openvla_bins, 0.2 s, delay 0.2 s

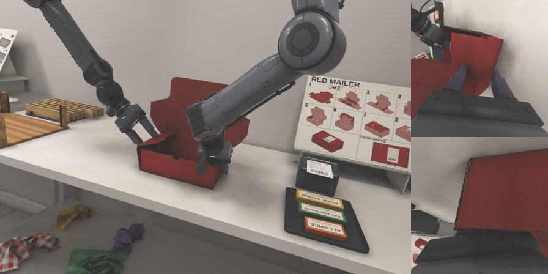R 52 104 882, 23 63 75, -95 -3 32, 21. L -197 11 926, 63 77 0, -71 58 40, 56. Base. Camera 398, 11 -95 -31

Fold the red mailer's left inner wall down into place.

128 128 128 128 128 128 52 138 131 126 137 122 150 151 128 128 128
